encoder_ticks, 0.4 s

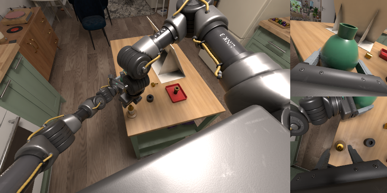R joints 97 16 -111 125 -68 -22 -7, 454 -96 132, 28 12 -95, 39 -92 0, 57. L joints 51 -4 -80 41 1 12 -129, 683 -158 46, 53 -82 -22, -84 -54 0, 92. Torso joints 826. Base. Head -24 55. Camera 116 -30 651, 53 -24 -82, -41 -91 0
3157,2233,785,3466,1273,1797,1965,57,2626,2007,1143,2519,2060,2186,583,92,826,0,0,2048,1773,2671

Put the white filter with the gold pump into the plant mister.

3131,2234,776,3450,1283,1773,1946,57,2626,2006,1143,2515,2059,2186,584,82,826,0,0,2048,1773,2671
